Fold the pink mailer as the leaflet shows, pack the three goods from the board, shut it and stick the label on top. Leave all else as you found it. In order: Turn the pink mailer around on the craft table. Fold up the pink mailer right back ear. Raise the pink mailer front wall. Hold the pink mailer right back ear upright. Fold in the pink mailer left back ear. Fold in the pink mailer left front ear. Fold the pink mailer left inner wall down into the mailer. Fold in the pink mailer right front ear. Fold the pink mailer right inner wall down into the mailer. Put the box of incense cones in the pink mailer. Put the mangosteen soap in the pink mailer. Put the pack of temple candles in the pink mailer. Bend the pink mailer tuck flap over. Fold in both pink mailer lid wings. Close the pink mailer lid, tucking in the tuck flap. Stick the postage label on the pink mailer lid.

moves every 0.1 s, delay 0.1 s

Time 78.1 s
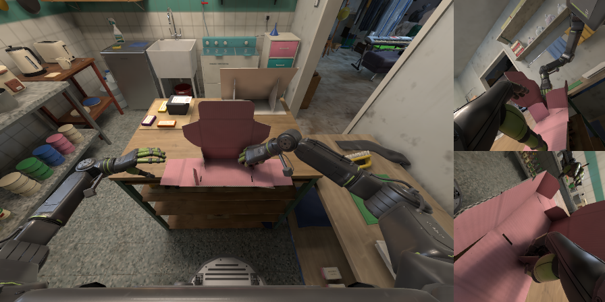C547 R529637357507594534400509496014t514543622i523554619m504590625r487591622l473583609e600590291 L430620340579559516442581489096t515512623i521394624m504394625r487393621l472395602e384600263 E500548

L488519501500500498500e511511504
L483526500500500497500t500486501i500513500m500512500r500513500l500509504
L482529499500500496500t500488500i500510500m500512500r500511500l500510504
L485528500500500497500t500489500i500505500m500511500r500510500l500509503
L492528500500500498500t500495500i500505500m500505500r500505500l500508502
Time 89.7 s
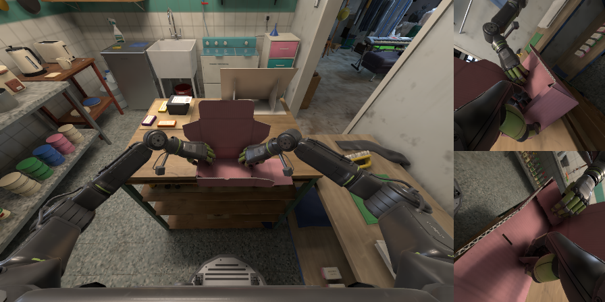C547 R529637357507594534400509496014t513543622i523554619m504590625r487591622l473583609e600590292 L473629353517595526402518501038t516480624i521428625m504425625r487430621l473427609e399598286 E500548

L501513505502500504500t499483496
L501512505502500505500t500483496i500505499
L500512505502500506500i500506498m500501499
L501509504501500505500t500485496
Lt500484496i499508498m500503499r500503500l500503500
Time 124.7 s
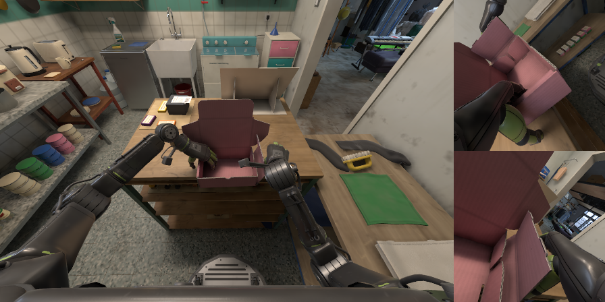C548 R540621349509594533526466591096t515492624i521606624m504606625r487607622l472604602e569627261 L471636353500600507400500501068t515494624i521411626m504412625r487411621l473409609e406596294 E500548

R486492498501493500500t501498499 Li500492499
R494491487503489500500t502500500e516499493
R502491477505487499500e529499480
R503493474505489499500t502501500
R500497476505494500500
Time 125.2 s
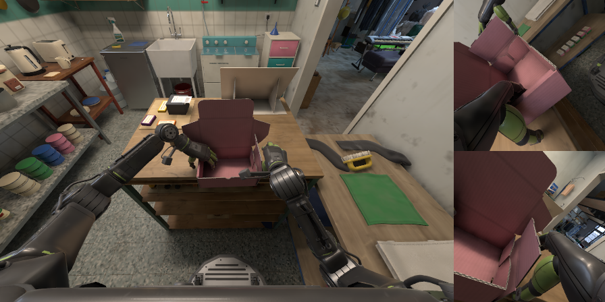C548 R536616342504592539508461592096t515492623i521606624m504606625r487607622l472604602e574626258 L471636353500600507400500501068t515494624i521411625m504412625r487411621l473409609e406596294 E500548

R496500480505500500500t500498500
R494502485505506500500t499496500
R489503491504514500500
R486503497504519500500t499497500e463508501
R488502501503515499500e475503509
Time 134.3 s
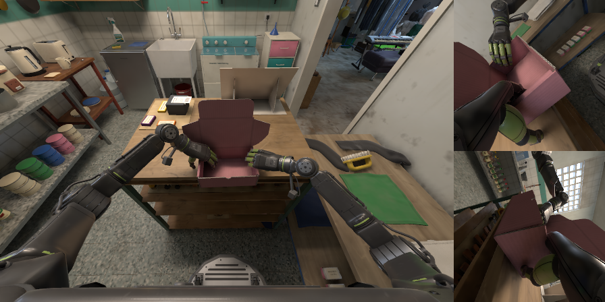C548 R528634355472573562406467497008t517536623i521557624m504561624r487564621l473569609e601609265 L471636353500600507400500501068t515494624i520410625m504412625r487411621l473409609e406596294 E500548

R499503500t499514495i500499500 Li501496500
Li501496501
Rt499519493i501497499m500498499 Lm500500501
Rt501532485i500489496m500494498r501495499 Li502496501
Rt503537480i499486494m500492497r501494498l499494499 Li502496500
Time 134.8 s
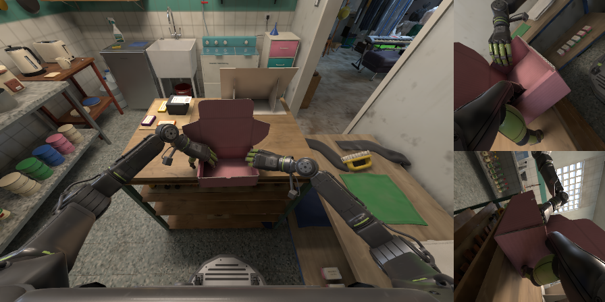C548 R528634355472573562406467497007t516536623i521556624m504561624r487564621l473569609e601609265 L472636354500600507400500501068t515494624i520411625m504411625r487411621l473409609e406596294 E500548

Rt503538479m500492497 Li502497500
R499503499l499493499
R499506500i500487494r500494498
R498510500l499493499
R498513500 Lm500500499
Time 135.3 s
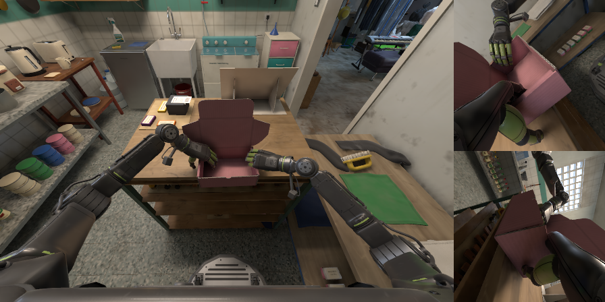C548 R528634355472574562406467497005t515537623i520555624m504560624r488564621l473570609e601609265 L472636354500600507400500501068t515494624i521411625m504412626r487411621l473409609e406596294 E500548

R499516500502500501500r501493498
R499520500t506538478i499482491r501495499l500496500 Li502498500
R499522500
R498522500
R498522500 Li503499501m500500501
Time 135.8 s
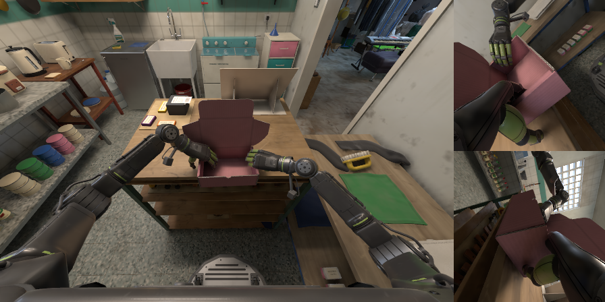C547 R528634356472574562406466498005t514538623i519556624m504560624r488565622l473571610e601610266 L472637354499600508400499500068t515494624i520411625m504412625r487411621l473409609e406596295 E500548

Rr500494498l500496499
hold
Li503499501
hold
R498520500t506534482i501483493m500493497l500497500 L499511499
R498512500t505529486i501486495m500495498r500495499e499504495 L499508499i504499500
R498504500t505526488i501488495r500496499l500498500 L499505499
R498503500t504523490i500490495m501496498 L500504498
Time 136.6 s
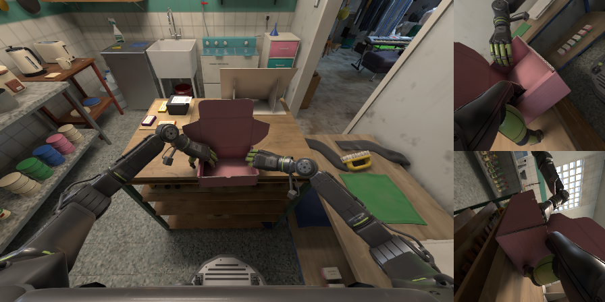C547 R528634356473574561406466499005t514538623i520556624m504560624r487565622l473572609e602609266 L472636354499600507400499500068t515494624i520411626m504412626r487411621l473409609e406596295 E500548

Rt503521491i500491496m501497498 Li503500500
Rt503520492i500492497m500497499l499499500 Li502500500
Rt502519493 L499505497
Rt502518493i499493497m500497499 Li501500500 B500501500
Rr500497499 Li500501500 B500505500
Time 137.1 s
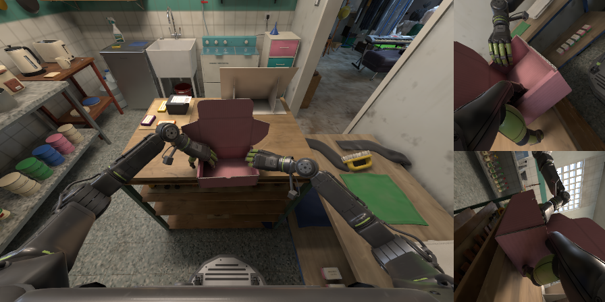C548 R528634355472573562406467497006t515538623i521556624m504561624r487565622l473572609e602608265 L471636353498600507400498500068t515494624i523411625m504412626r487411621l473409609e406595294 E500548

Rt502517494m500498499 B500513500
Ri500494498 B501523500
Li499502500 B501532501
Li499503501 B501540501
B501547500
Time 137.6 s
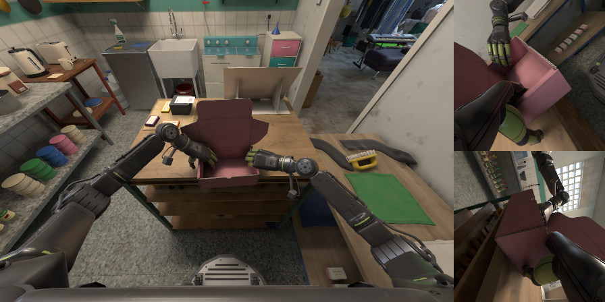C548 R527634355471573562406466497006t514537623i521556624m504561624r487566622l473572609e600609265 L470636353497600507400497501068t515494624i523410625m504411625r487411621l473409609e403595294 E500548

B502552500
Li499504500 B502557500
B502561501
Li499504500 B502564500
Li499504500 B502565500
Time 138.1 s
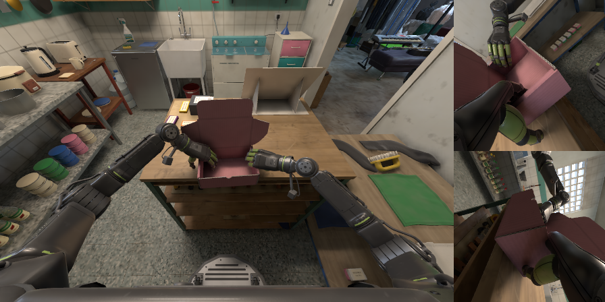C548 R527634355471573562406466497006t514537623i521556624m504561624r487566622l473572609e601609265 L471636353498600506400498501068t515494624i522411625m504412626r487411621l473409609e405595294 E500548

Li498505500 B501565500
B501564501
B502561501
Li499505501 B502558500
Rr501496499l500499500 Lm501499500 B502553500
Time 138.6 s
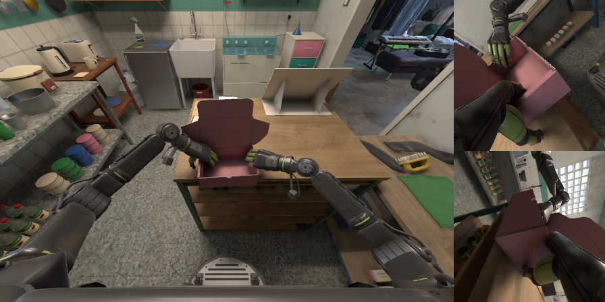C548 R528634355472573562406466497006t515537623i521556624m504561624r487566622l473572609e602609265 L472636353498600507400498501067t515494624i520412625m504412625r487411621l473409609e406596294 E500548

B502547500
B501541501
Li500504500 B501534500
Lm500501500 B501525500
B500516500
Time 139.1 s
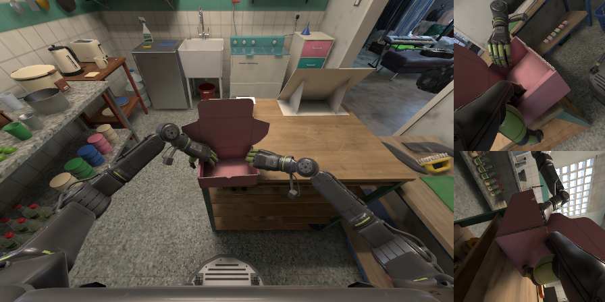C548 R528634355472573562406466497006t515537623i521556624m504561624r488565622l474573609e603609264 L472636353498600506400498501068t515494624i520412626m504411625r487411621l473409609e406595294 E500548

B500507500
B500503498
B501505494
Li501502501 B502511488
B502516481
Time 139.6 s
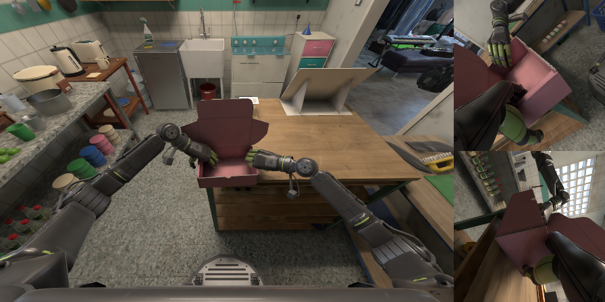C548 R527634355472573562406466498006t515538623i521557624m504562624r488566622l473573609e601609265 L471636353498600506400498501066t515494624i521414625m504412625r487411621l473409609e405595294 E500548

B503521476
Li499501500 B504526471
Li499501500 B505531466
Li498501500 B506535461
B507539457
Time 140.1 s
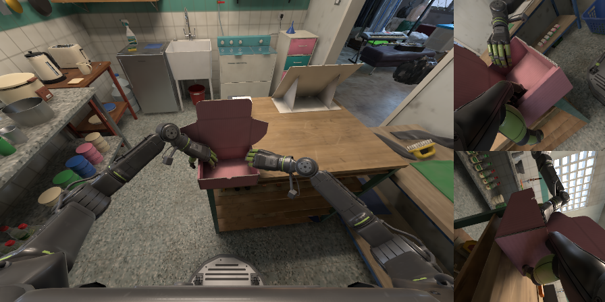C548 R527634355471573562406466497006t515538623i521557624m504562625r488566622l474574609e601609265 L471636353498600506400498501067t515494624i522413626m504412625r487411621l473409609e405595294 E500548

B507543452
Li499501500 B508547447
Li499500500 B509550444
B510554440
B511557436
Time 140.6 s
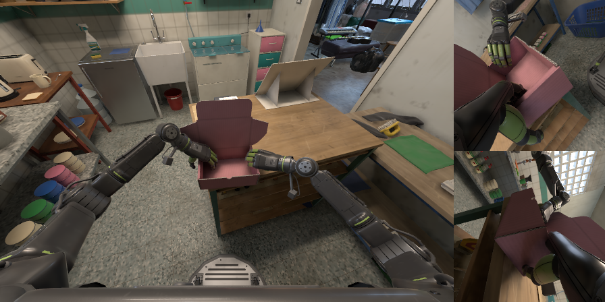C548 R527634355471573562406466497006t515538623i521557624m504562625r488566622l474574609e601609265 L471636353498600507400498501067t515494624i521413625m504412625r487411621l473409609e405596294 E500548

B511559433
B512562430
Li501500500 B513564428
B513566427
B513567425
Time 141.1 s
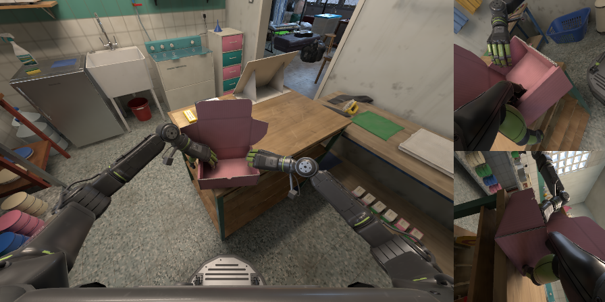C548 R527634355471573562406466497006t515538623i521557624m504562625r488566622l474574609e601609265 L471636353498600507400497501067t515494624i521412625m504412625r487411621l473409609e405596294 E500548

B514568423
Ll499500500 B514568422
Li499500500 B514568423
B514569423
B513569423
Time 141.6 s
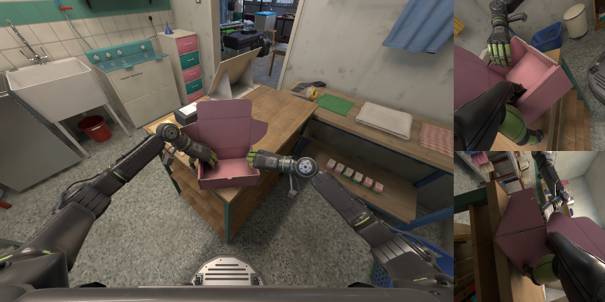C548 R528634355471573562406466497006t515538623i521557624m504562625r488566622l474574609e602609265 L472636353498600507400497501067t515494624i521412625m504412625r487411621l473410609e406596294 E500548

B513568424
B513566425
Lm499500500l500498499 B513565426
B513564428
B512562431
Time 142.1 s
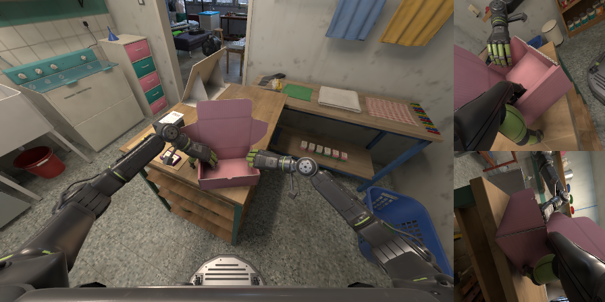C548 R528634355471573562406466497006t515538623i521557624m504562625r488566622l474574609e602609265 L472636353498600507400498501067t515494624i521412625m504412625r487411621l473411609e406595294 E500548

B511559434
Li499501501m500499500l499497499 B511556437
B510553441
B509550444
Ll499498499 B508547447
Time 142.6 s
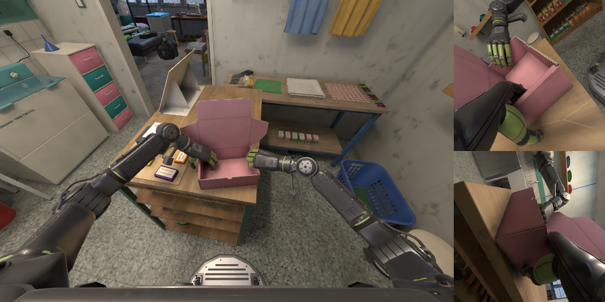C548 R528634355471573562406466497006t515538623i521556624m504562625r488566622l474574609e602609265 L472636353498600507400498502067t515494624i521412626m504412625r487411621l473412610e406595294 E500548

Ll499497499 B507543452
Ll499498499 B507539457
B506534462
Ll499497499 B505530466
Ll500497499 B504525471
